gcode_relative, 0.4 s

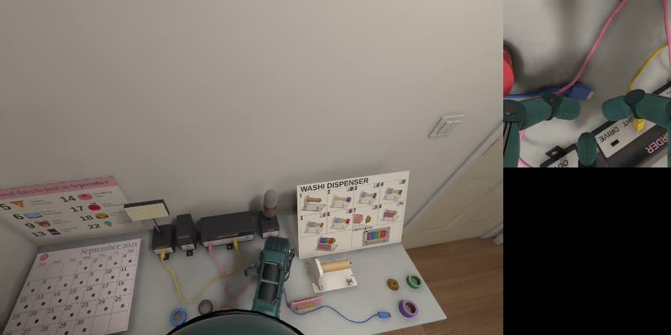R 421 -97 41, 41 34 -85, 66 54 53, 27, tips 0 -16 143, 21 12 137, -21 12 136. Base. Camera 108 -15 913, 67 -12 -74, -18 -98 0

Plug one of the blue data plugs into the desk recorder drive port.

G91 G1 X0.0 Y0.0 Z0.0 A0.0 B0.0 C0.0 S29.1
M100 (thumb) 0.0 34.6 -28.9
